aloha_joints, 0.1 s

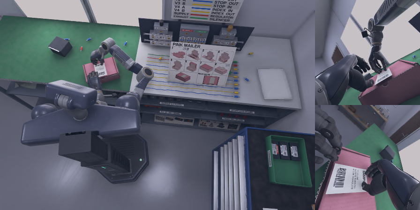R joints 18 72 -62 71 82 -77 -32, 546 8 939, 0 1 -100, 23 97 1, 25, tips 16 30 123, 21 71 125, 4 69 125, -12 70 121, -28 72 109. L joints -42 3 -24 116 -85 -77 61, 416 10 976, 81 15 -56, -56 -10 -83, 30, tips 15 -24 124, 21 -69 125, 4 -70 125, -12 -70 122, -28 -72 109. Torso joints 520. Base. Camera -324 -330 2140, 38 -3 -92, -12 -99 -1
[-0.732, 0.049, -0.426, 2.021, -1.480, -1.349, 1.071, 0.32, 0.015, -0.024, 0.124, 0.021, -0.069, 0.125, 0.004, -0.070, 0.125, -0.012, -0.070, 0.122, -0.028, -0.072, 0.109, 0.317, 1.254, -1.075, 1.242, 1.436, -1.342, -0.557, 0.26, 0.016, 0.030, 0.123, 0.021, 0.071, 0.125, 0.004, 0.069, 0.125, -0.012, 0.070, 0.121, -0.028, 0.072, 0.109, 0.520, 0.000, 0.000, 0.000]

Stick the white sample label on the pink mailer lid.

[-0.732, -0.002, -0.427, 2.187, -1.402, -1.371, 0.935, 0.45, 0.015, -0.015, 0.124, 0.021, -0.078, 0.125, 0.004, -0.078, 0.125, -0.012, -0.079, 0.122, -0.028, -0.080, 0.109, 0.364, 1.255, -1.094, 1.345, 1.440, -1.363, -0.495, 0.14, 0.016, 0.032, 0.123, 0.021, 0.066, 0.125, 0.004, 0.067, 0.124, -0.012, 0.070, 0.121, -0.028, 0.072, 0.109, 0.520, 0.000, 0.000, 0.000]
